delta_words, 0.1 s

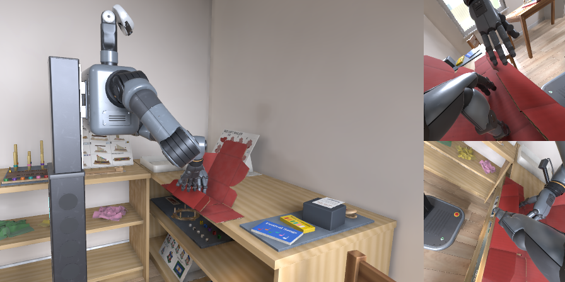R -80 385 1170, 8 95 -31, -23 32 92, 29, tips 59 103 74, 33 144 95, 6 153 101, -22 142 100. L -64 437 1376, -9 99 -8, -51 2 86, 78, tips 17 -1 124, 28 -96 125, 6 -94 123, -13 -41 66. Base. Camera 1216, 0 13 99, 100 -3 0

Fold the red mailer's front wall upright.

R left 20 down 11 near 21 tipaway 10 ccw 2 tipleft 3 close 1t499500500i500501499m500500500r501498502 L left 4 down 9 away 1 tipaway 1 tipleft 2 open 1t500501500i500500500m500499502r500500500 B500500500
